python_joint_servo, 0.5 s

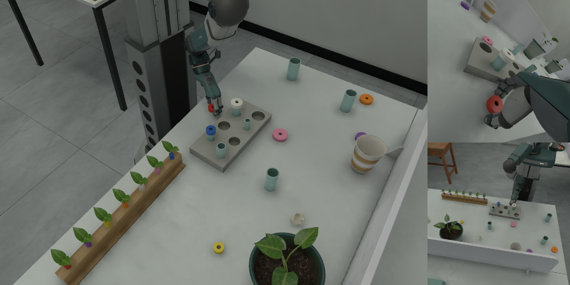R joints 21 102 127 -86 0, 246 -56 15, 0 0 -100, 93 -37 0, 49, tips 15 14 124, 24 79 125, 6 79 125. Torso joints 858. Base. Camera 918 -742 938, -45 46 -76, 72 70 0
arm.servo_j([0.370, 1.784, 2.215, -1.503, 0.006])
arm.gripper.move(0.049)
arm.move_thumb(0.015, 0.014, 0.124)
arm.move_index(0.024, 0.079, 0.125)
arm.move_middle(0.006, 0.079, 0.125)
torso.move(0.858)
base.move(0.000, 0.000, 0.000)

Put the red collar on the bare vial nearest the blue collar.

arm.gripper.move(0.033)
arm.move_thumb(0.015, 0.023, 0.124)
arm.move_index(0.024, 0.069, 0.125)
arm.move_middle(0.006, 0.071, 0.125)
